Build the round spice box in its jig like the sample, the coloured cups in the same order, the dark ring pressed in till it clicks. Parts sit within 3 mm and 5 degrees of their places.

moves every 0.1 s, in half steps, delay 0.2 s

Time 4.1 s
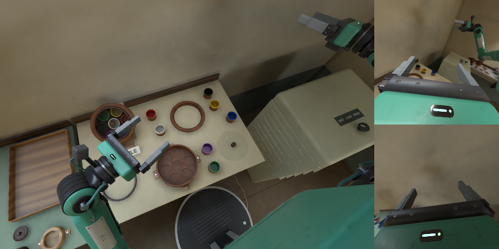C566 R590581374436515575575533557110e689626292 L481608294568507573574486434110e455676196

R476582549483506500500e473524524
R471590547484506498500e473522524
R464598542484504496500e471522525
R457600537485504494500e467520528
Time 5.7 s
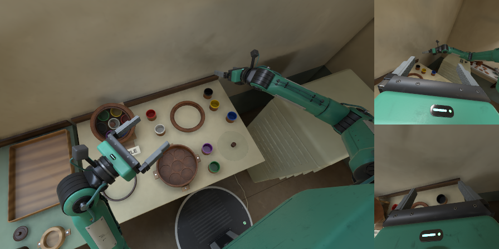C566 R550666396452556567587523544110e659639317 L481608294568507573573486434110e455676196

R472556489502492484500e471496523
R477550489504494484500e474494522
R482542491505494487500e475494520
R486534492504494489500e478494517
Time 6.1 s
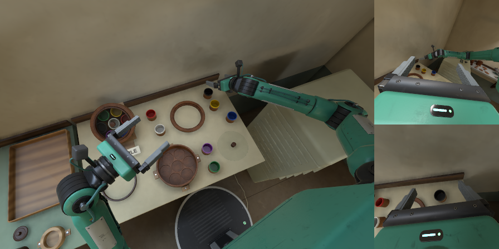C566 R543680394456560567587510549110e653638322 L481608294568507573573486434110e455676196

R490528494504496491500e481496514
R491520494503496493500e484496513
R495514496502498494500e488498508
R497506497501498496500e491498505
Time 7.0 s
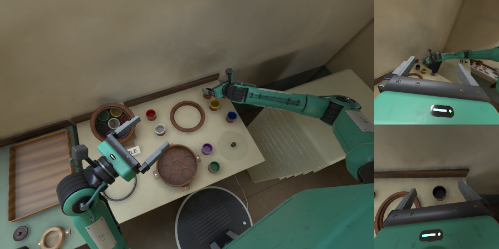C566 R540688394458562567585500553110e649637326 L481608294568507573573486434110e455676196

R500496496
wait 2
R501508498500500500460
R501522496
R501532496
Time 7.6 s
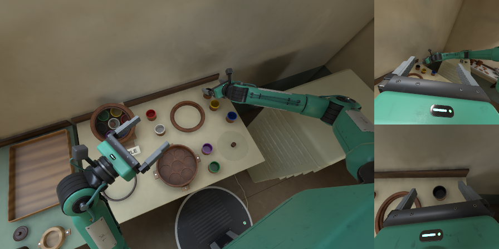C566 R540688393458562567585500553110e649637326 L481608294568507573573486434110e456676196

R503534497
R501528496
R501520498
R501508498
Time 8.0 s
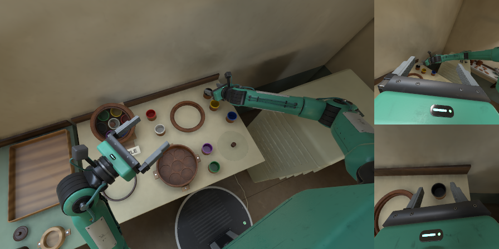C566 R540695393458562567585500553070e648640324 L481608294568507573573486434110e456676196

hold
hold
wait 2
R494502509
R489508517502502501500
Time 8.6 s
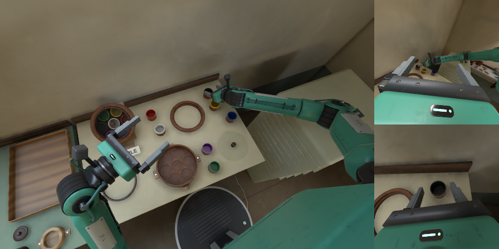C566 R540697393458562567585500553070e648641324 L481608294568507573573486434110e456676196

R486516518
R490522515
R494528510
R497532503
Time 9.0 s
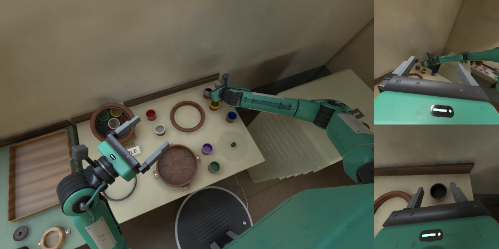C566 R538700397459561567585500552070e643643325 L481608294568507573573486434110e456676196

R501526498
R501518498
hold
R501500498
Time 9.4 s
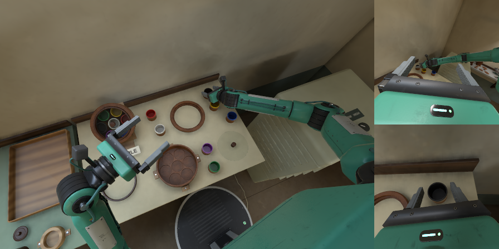C566 R537707398459561567585500552070e641646324 L481608294568507573573486434110e455676196

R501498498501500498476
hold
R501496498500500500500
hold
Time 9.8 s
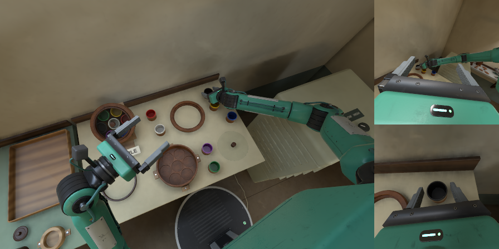C566 R537707398459561568585499552060e641646324 L481608294568507573573486434110e455676196

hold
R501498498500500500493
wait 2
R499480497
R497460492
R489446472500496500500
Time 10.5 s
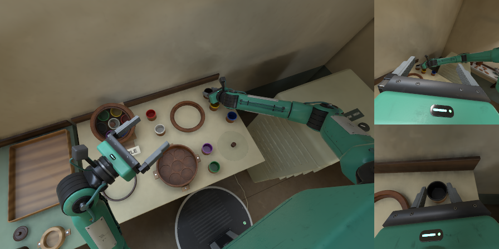C566 R537707398459562567585500552053e641645324 L481608294568507573573486434110e456676196

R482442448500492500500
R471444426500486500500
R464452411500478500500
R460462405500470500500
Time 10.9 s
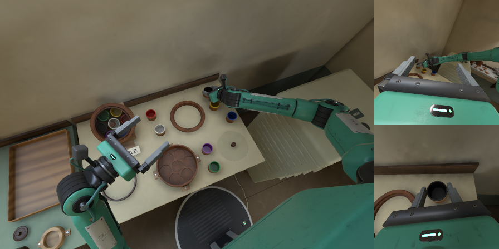C566 R535696390456561566583500556054e645641325 L481608294568507573573486434110e456676196

R459468402500466500500
R460474400499464502500
R461478398499464502500
R459480396500464500500
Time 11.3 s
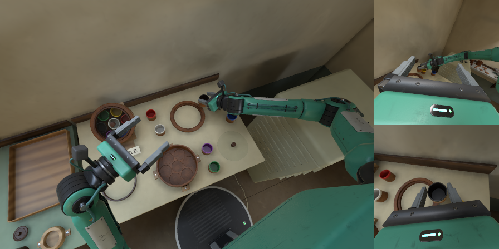C566 R526688369443562554568499573053e648638326 L481608294568507573573486434110e456676196

R459480396500462500500e493496508
R461484397500462500500
R461486397499464502500
R461488397499464502500
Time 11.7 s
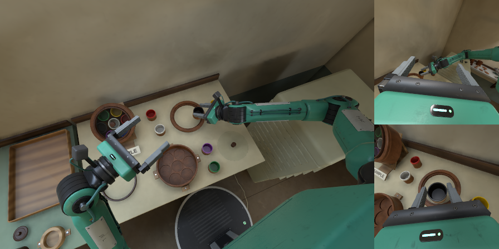C566 R517684347430562536546499589053e647636327 L481608294568507573573486434110e455676196

R462490395498464499500
R462492395498464499500
R463494393500464500500
R465496394500464500500
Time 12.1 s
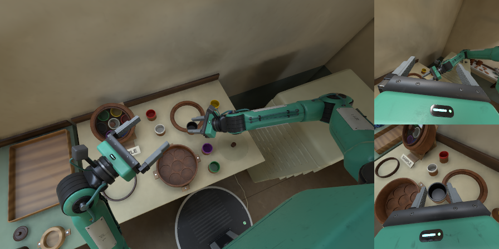C566 R508682324423561516520500598053e641636331 L481608294568507573573486434110e455676196

R464498395500464500500e447506514
R465504398500470500500e444516506
R468506401500478500500e442524501
R472510414500486500500e447532492
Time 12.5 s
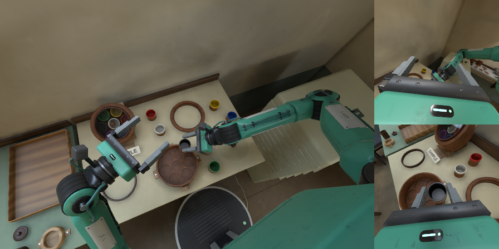C566 R500682301421562495493500600053e630638333 L481608294568507573573486434110e456676196

R476512430500492500500e459536484
R485512451
R492510467
R496504483
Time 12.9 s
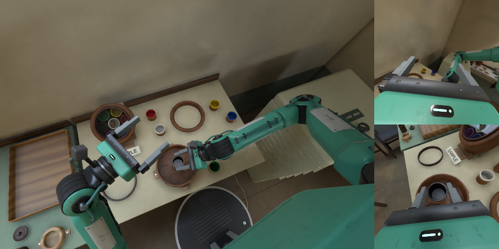C566 R494684284422562487483500599053e620646330 L481608294568507573573486434110e456676196

hold
hold
hold
hold
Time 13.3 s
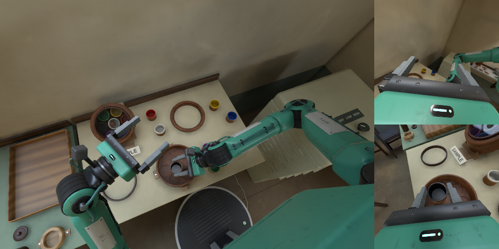C566 R493685281422562487484500599053e619647329 L481608294568507573573486434110e456676196

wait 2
R483500500
R463502501
R451508500
R447516503503500499500
R458522503
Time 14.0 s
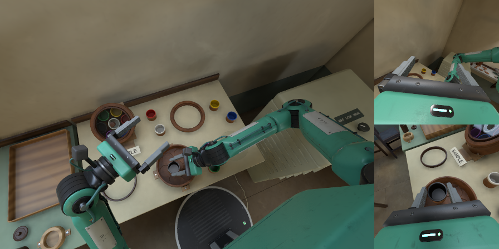C566 R488686282422562487484500599053e612648329 L481608294568507573573486434110e456676196

R474528500503500499500
R490540498
R501550498e492504499
R504546500
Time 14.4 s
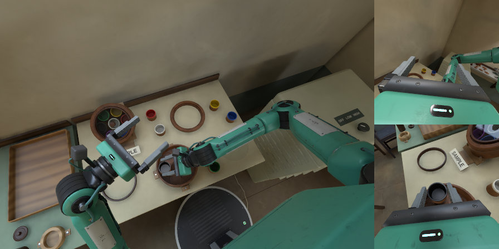C566 R479692282423563488483498599053e606650328 L480608294568507573573486434110e456676196

R502532501
R501514498
R503502499
hold
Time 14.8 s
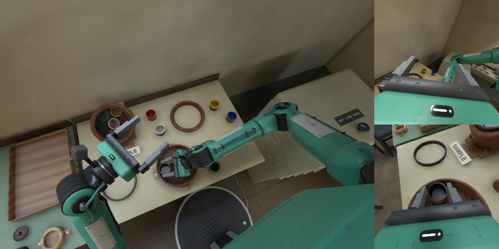C566 R479701282423562488483498599053e605651327 L481608294568507573573486434110e455676196

hold
hold
R501504498501500498500
R501510498
R503512499
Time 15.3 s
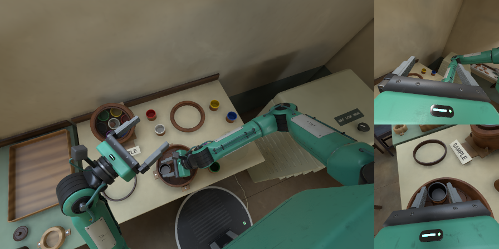C566 R479702282423563488483498599053e605651327 L481608294568507573573486434110e455676196

R503510499
hold
hold
hold
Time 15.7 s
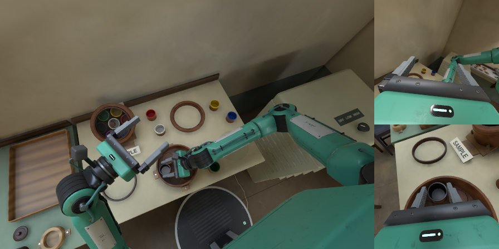C566 R479703282423563488483498599053e605652326 L481608294568507573573486434110e455676196

R503502499499500497510
R503502499498500499506
hold
R503498499500500500500
R503488499
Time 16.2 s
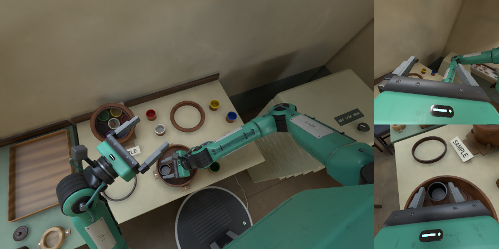C566 R479704282423563488483499599059e605652326 L480608294568507573573486434110e455676196

R501470498
R495458519500502500496
R483458554500506500500
R476468583500512500483e492466525
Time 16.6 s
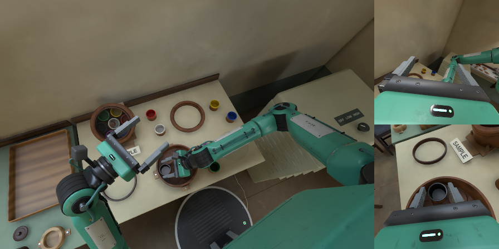C566 R479700283424563488483499599055e604649329 L481608294568507573573486434110e455676196

R471478600499520502500
R469486606499526502486
R468492608499528502500
R470496609500528500500e483500500
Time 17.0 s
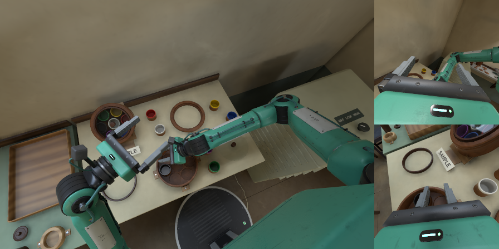C566 R473694302422563497495499600028e603643333 L481608294568507573573486434110e455676196

R470498609500528500500
R470502609499528502500
R473504607499528502500
R474506597500524500500
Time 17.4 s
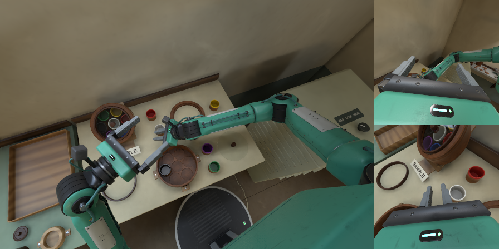C566 R466694326423563513516500599024e598643333 L481608294568507573573486434110e455676196

R478508584502516501500
R484508562502508501500e473494498
R489508543
R495504524
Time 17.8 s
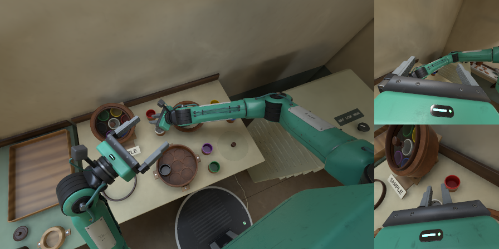C566 R460696347426563524531500595024e592641333 L480608294568507573573486434110e455676196

hold
hold
hold
hold
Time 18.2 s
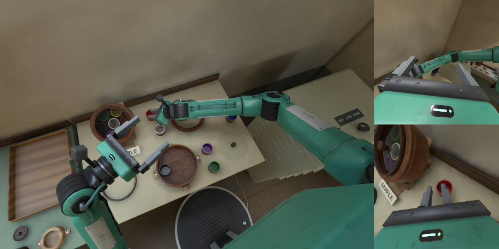C566 R459697352426563524531500595024e591640333 L481608294568507573573486434110e456676196

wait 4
R503498499
hold
hold
R489502500
R477506504499500502500
R474514505
R480524503
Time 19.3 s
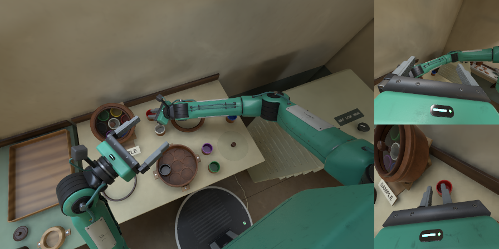C566 R457698352426562524531500595024e588640333 L481608294568507573573486434110e456676196

R488530502502500501500
R496534500
R500528500
R501518496
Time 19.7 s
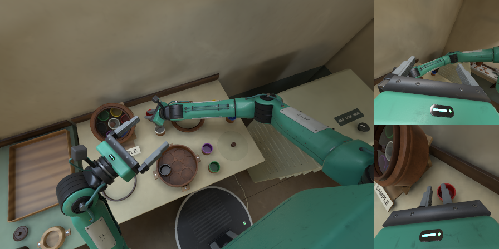C566 R453704353425562524531500595024e583643330 L480608294568507573573486434110e456676196

R503510497
hold
hold
R503496499499500502476
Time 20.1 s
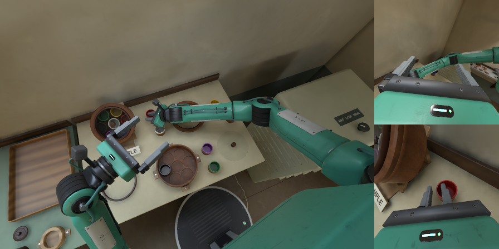C566 R453708353425562525531500595024e582644329 L481608294568507573573486434110e456676196

hold
R503498499
hold
hold
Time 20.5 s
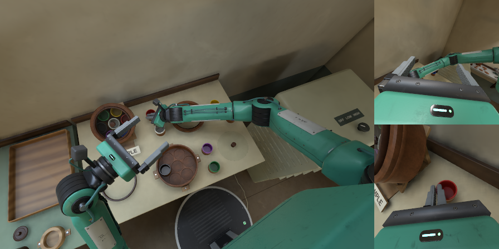C566 R453707353425561524531501595005e582644329 L481608294568507573573486434110e456676196

hold
R503480499
R504462495
R516446481
R531440461
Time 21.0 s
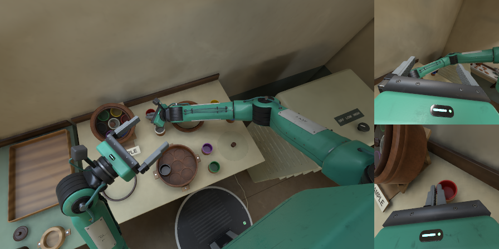C566 R453704353425561524531500595005e584642330 L480608294568507573573486434110e456676196

R546444443e556510505
R558456430500500500500e561520498
R562464424e560520496
R563472422e557518492
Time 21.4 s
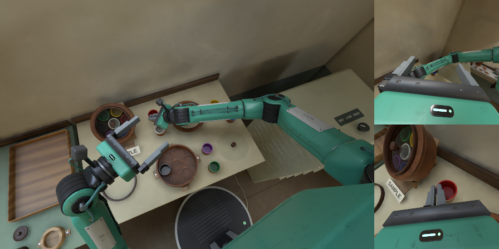C566 R463692341425561525532500595005e596644332 L481608294568507573573486434110e456676196

R564478420e555518487
R565484418e552520484
R565488418501500498500e548522482
R565490418e547522480
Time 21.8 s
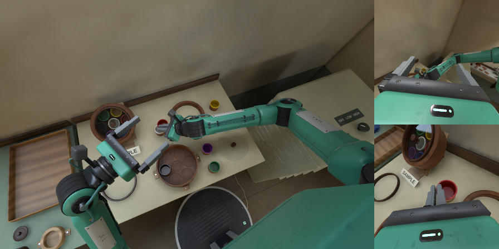C566 R477687324425561525532500595005e609648329 L481608294568507573573486434110e456676196

R567494419e546522475
R567498419e547524473
R564502420e543524472
R561504423e540522469
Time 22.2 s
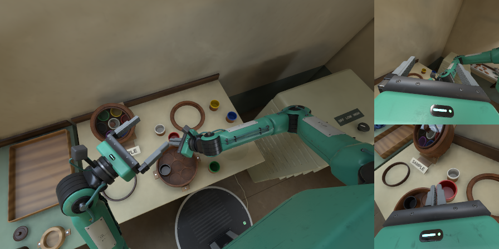C566 R491685307425561525532500595005e620654324 L481608294568507573573486434110e456676196

R552506433e536520469
R544510444e530518473
R533510461e523512481
R521506474e513508488
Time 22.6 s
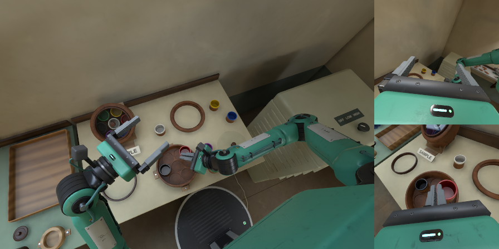C566 R503687292425561525532500595005e628658317 L481608294568507573573486434110e456676196

R510502487e507504494
R504500495
hold
hold
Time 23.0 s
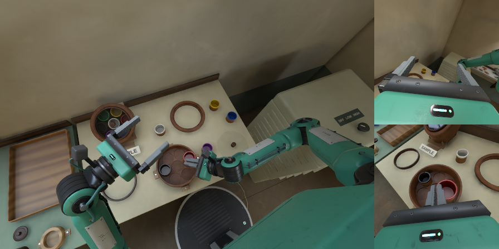C566 R505688289425562525532500595005e630660315 L481608294568507573573486434110e455676196

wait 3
R503516499
R504534501
R504550501499500502500
R503558499
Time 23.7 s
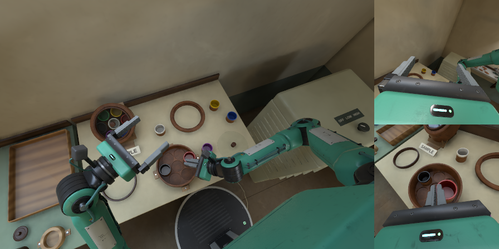C566 R506692289425561525532500595005e631660314 L481608294568507573573486434110e455676196

R503552497
R503538499
R501528498
R501518498
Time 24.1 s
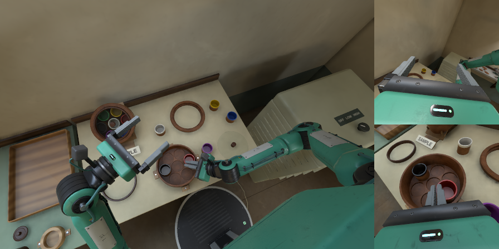C566 R506703289425561525532501595005e633662310 L481608294568507573573486434110e455676196

hold
R503502499
R503502499498500499500
hold
hold
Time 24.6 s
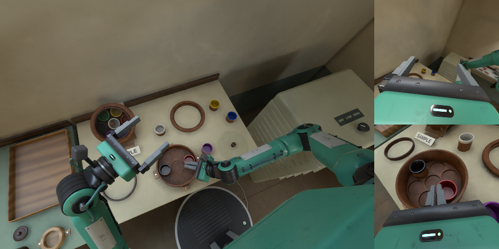C566 R506705289424561525532501595005e633663310 L481608294568507573573486434110e455676196

R501498498500500500500
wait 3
R501498498500500500510
R501498498500500500509
hold
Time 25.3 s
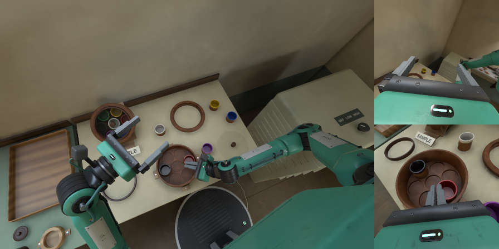C566 R506705289425561524532501595008e633663310 L481608294568507573573486434110e455676196

hold
hold
R503486499
R504472501
R519462518
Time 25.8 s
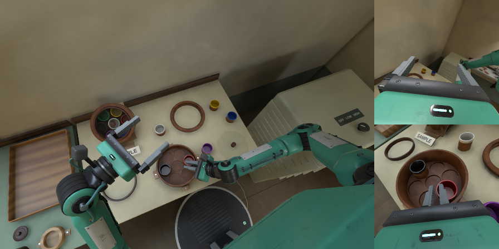C566 R506704289425561524532502595014e633662310 L481608294568507573573486434110e455676196

R538460539500504500509
R556466554500510500500
R569476566500516500500
R573484572500520500500
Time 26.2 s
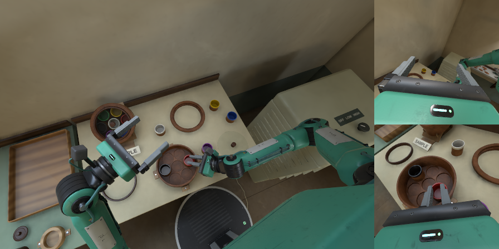C566 R513696297426561527535501594023e641656314 L481608294568507573573486434110e455676196

R574486574503524499500
R574490574503524499500
R574492574500524500500
R576494575500524500500
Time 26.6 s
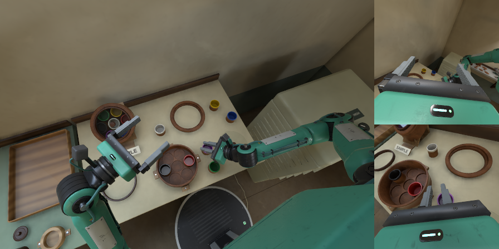C566 R530693313432561539550501586023e656646315 L481608294568507573573486434110e455676196

R576498575501524498500
R576500573501526498500
R575500572501526498500
R573502572503522499500
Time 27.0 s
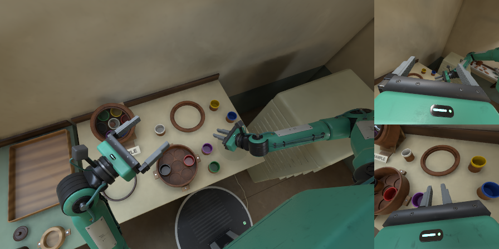C566 R546693330440562551566501575023e668635313 L481608294568507573573486434110e455676196

R572504569502520501500
R565506560500514500500
R552508548501508498500
R537508536
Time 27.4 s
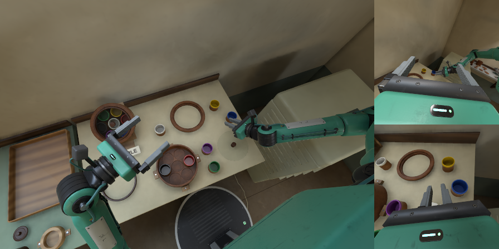C566 R562694345448562559576500565023e676625312 L481608294568507573573486434110e455676196

R523506522
R513502511
hold
hold
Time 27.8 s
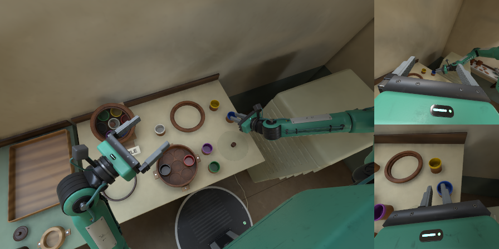C566 R568696351450562560577500564023e679621311 L481608294568507573573486434110e455676196

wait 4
R499498497
R497498497
hold
hold
